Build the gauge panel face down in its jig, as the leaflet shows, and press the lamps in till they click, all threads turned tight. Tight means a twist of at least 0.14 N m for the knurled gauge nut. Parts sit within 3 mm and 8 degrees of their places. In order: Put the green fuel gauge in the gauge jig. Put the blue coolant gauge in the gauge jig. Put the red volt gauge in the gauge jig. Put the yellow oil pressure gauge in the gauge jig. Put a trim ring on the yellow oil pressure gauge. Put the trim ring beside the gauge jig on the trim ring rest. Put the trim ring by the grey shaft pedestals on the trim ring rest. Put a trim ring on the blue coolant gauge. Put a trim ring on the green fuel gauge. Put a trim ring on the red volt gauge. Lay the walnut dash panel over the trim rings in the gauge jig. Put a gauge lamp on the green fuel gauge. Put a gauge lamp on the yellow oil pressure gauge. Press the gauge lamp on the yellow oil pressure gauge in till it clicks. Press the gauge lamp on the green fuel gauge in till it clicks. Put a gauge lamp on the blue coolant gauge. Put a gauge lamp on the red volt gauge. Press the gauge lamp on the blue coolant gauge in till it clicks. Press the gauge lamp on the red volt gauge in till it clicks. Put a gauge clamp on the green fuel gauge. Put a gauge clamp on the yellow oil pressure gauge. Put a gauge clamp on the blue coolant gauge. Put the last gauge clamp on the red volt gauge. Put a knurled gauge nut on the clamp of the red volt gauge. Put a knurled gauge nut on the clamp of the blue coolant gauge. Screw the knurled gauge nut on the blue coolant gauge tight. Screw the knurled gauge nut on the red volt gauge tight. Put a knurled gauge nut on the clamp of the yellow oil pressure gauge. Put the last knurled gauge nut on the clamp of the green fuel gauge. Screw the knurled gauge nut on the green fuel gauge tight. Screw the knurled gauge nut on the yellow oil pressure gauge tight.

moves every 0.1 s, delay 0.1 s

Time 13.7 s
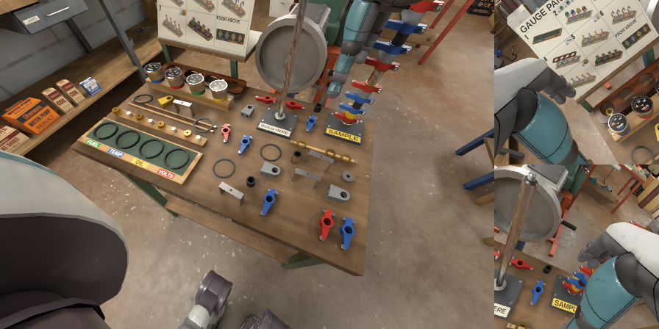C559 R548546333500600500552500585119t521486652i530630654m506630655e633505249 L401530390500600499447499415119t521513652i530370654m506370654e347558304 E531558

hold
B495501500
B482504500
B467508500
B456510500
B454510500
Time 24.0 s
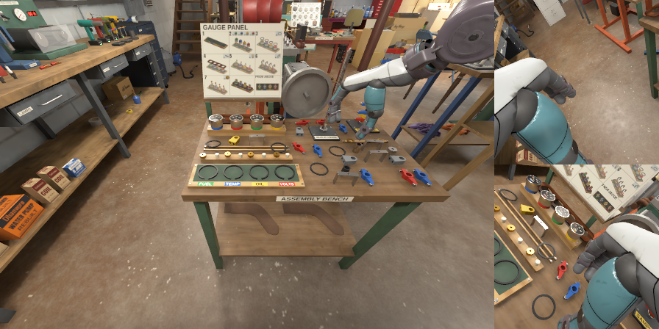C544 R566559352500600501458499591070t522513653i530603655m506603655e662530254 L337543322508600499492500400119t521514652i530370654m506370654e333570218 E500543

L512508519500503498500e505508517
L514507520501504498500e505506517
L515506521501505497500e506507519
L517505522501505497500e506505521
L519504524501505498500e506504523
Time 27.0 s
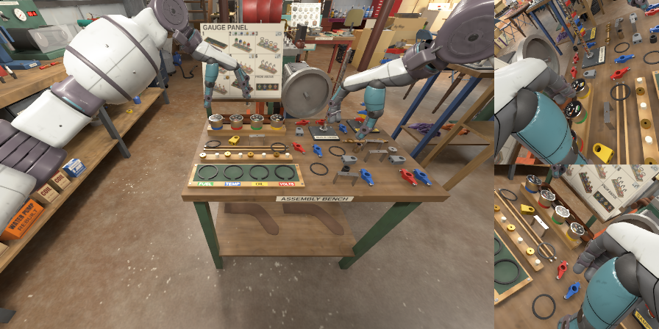C544 R566559352500600500458499591070t522513653i530603655m506603655e662530253 L487562394506600496409504458119t521514652i530370654m506370654e392552311 E500543

L530501500503505503500e515485510
L526501499502504503500e513486508
L521501499502503502500e510488506
L517500500502503501500e509491505
L512501500501502501500e507494504
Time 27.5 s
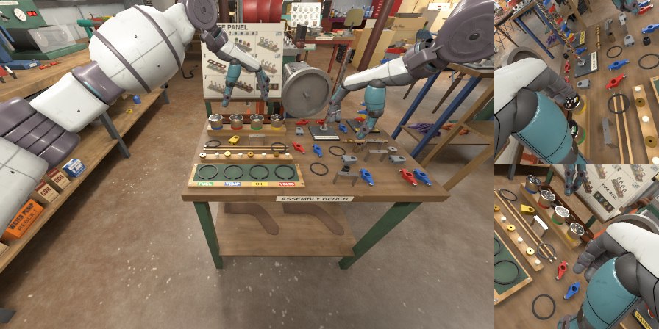C544 R566559352500600501458499591070t522513653i530603655m506603655e662530253 L499562394501600499407501464119t521514652i530370654m506370654e398546314 E500543

L508500500501502501500e506496503
L505501500e502497501
Le500498500
hold
hold
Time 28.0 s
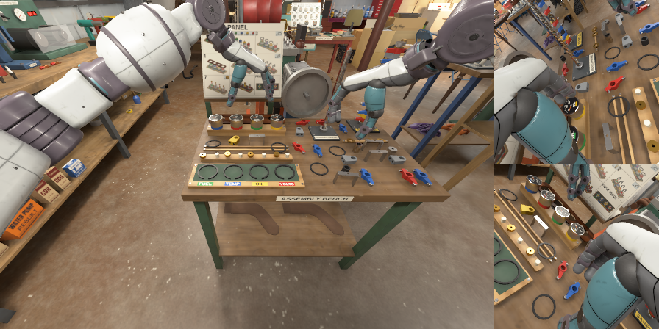C544 R566559352500600501458499591070t522513653i530603655m506603655e662530253 L502563394500600501406500466119t521514652i530370654m506370654e400543315 E500543

hold
L504500510t500499500i500501500m500502500
L508500521499500500500t500495501i500505501m500505500
L513501533499499500500t500492501i500508501m500508500
L515503539499499500500t500490501i500509501m500510500
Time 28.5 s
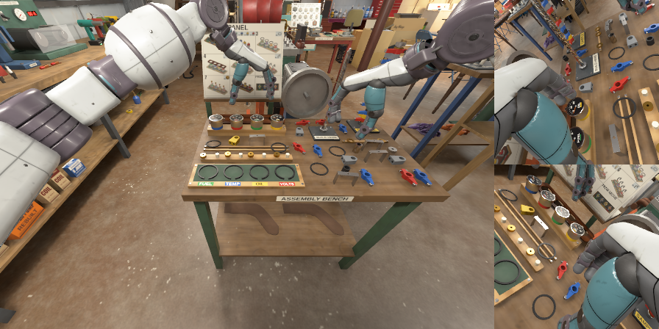C544 R566559352500600501458499591070t522513653i530603655m506603655e662530254 L504563400500600500406500466116t522510653i530374654m506373654e404543317 E500543

L514510536t500490500i500510500m500511500
L511517528500500500500t500490500i500510500m500511500
L506524518t500490500i500510500m500511500
L503527510t500489500i500510500m500510500e507511501
L501530505t500495500i500509500m500505500e499512499
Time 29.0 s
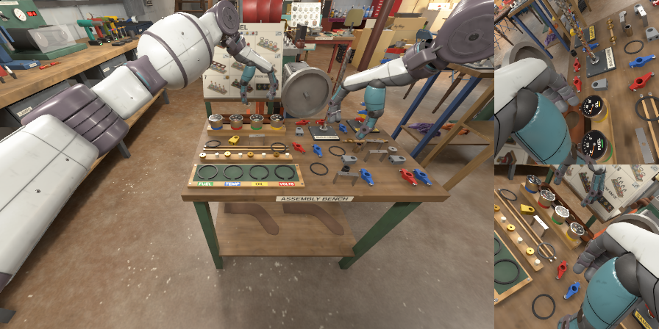C544 R566559352500600501458499591070t522513653i530603655m506603655e662530253 L510570415501600498406500465083t522494653i530391655m506391654e421543322 E500543

L501528502t500496500i500503500m500505500
L500525500t500501500i500499500m500501500
L500519499t500490500i500506500m500504500
L500510499t500499500i500501500m500501500
Lt500498500i500501500m500501500
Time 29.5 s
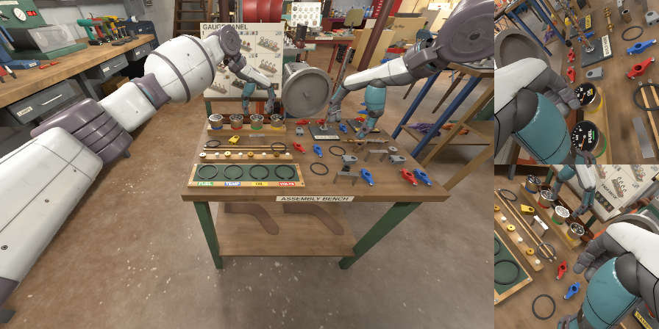C544 R566559352500600501458499591070t522513653i530603655m506603655e662530253 L510583415500600499406500465067t522485653i530399655m506397654e421549321 E500543

L500500500
hold
hold
L499506502
L499512503500499500500
L499515503
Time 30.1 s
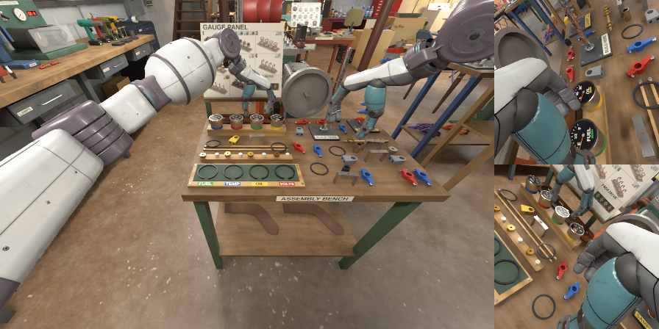C544 R566559352500600501458499591070t522513653i530603655m506603655e662530254 L510585416501600499406500465068t522486653i530398655m506397655e421550321 E500543

L499513502
L500512501
L500510500
L500506500
L500502500
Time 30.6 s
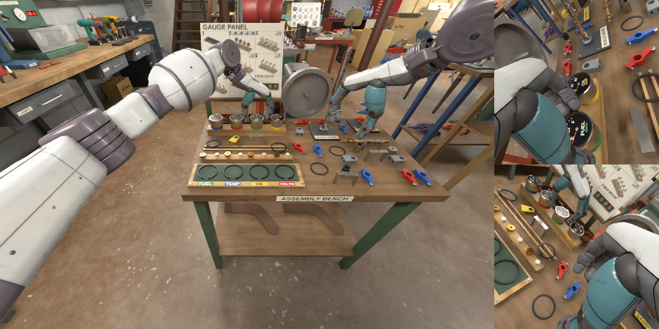C544 R566559352500600501458499591070t522513653i530603655m506603655e662530253 L509591416501600499407500465068t522486653i530398655m506397655e421554321 E500543

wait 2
Lt500497500i500503500m500504500
Lt500496500i500504500m500505500
Lt500496500i500505500m500505500
Lt500496500i500505500m500505500
Lt500496500i500506500m500505500
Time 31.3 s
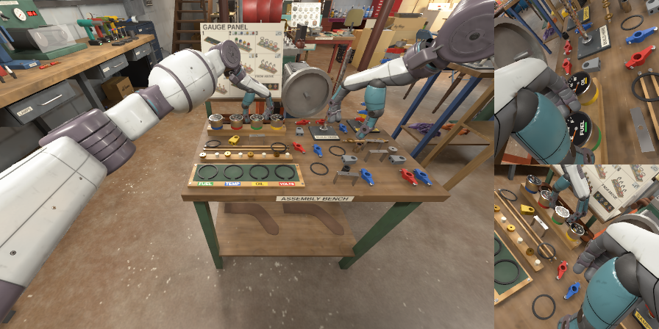C544 R566559352500600501458499591070t522513653i530603655m506603655e662530253 L510591416501600499407500464059t522482653i530403655m506402655e421554321 E500543

Lt500496500i500506500m500505500
Lt500496500i500506500m500505500
Lt500499500i500502500m500501500
Lt500491499i500506499m500502499
Lt501483497i500511497m500504498
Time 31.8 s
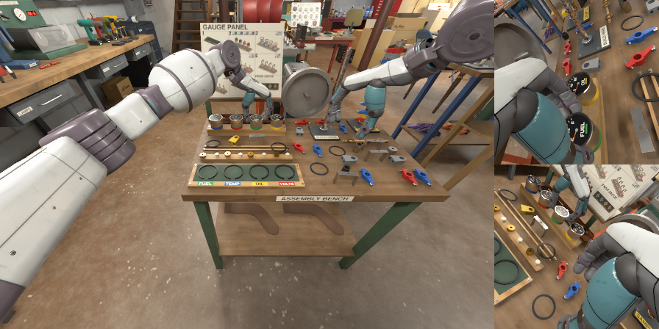C544 R566559352500600501458499591070t522513653i530603655m506603655e662530253 L510591416501600499407500465053t522480653i530408655m506407655e421554321 E500543

Lt501478496i500514497m500506498
hold
Lt502478496i500515497m500508498
hold
Li499515497
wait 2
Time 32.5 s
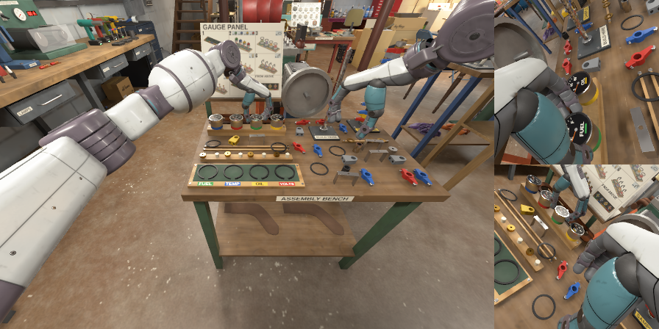C544 R566559352500600501458499591070t522513653i530603655m506603655e662530253 L510591416501600499407500464050t521478653i530409655m506408654e421554321 E500543

R495497502501500505500 L500487500
R489493503502501512500 L500473499499500499500e500484502
R482489505503502519500 L499458497497498499500e500476503
R478488506504502524500 L497452495493494499500e501474502
R475487507505502527500 L495459491487489497500e500479502
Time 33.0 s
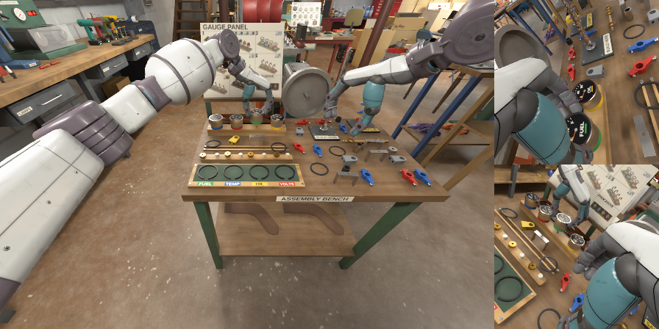C544 R560556354481598504461489591070t522513653i530603655m506603655e664532251 L509579415502600496407500463050t521478653i530408655m506408654e421546322 E500543

R474486508506502528500 L493473488482484495500
R473487508505502529500 L492484486479482494500
R472488508505503529500 L491485485479481494500
R472488508505503529500e501510497 L491485484479481495500
R472488507506502528500 L491485484479482495500
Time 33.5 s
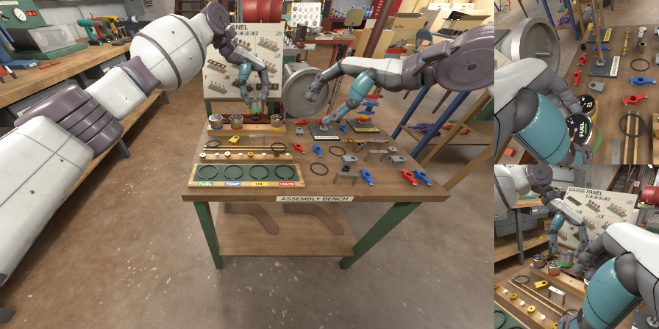C544 R546549358441580513474466591070t522513653i530603655m506603655e665537247 L507567408514594469420492440050t521478653i530409655m506408654e418543321 E500543

R476489507505502525500 L492487487482484495500
R479493506504502522500 L493490489485487496500
R480493505503501519500 L494492489486488496500
R482495503503500517500 L495493491487489497500e487501495
R484495503503501514500e490540510 L495494492489491497500e488500496
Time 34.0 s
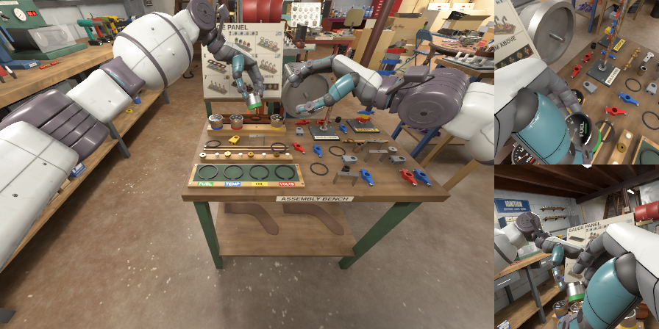C544 R531541362413545520496452588070t522513653i530603655m506603655e662549251 L503560400535577447439475424050t521478653i530409655m506408654e409545319 E500543

R485496503503501513500e487546510 L496493492491492497500
R486495503503501513500e483551510 L496494492491492497500
R485495504502501514500e478560510 L495493492489491497500
R483494505503501516500e469570512 L494492490487489497500
R481495506503502518500e460576512 L493491487485487496500
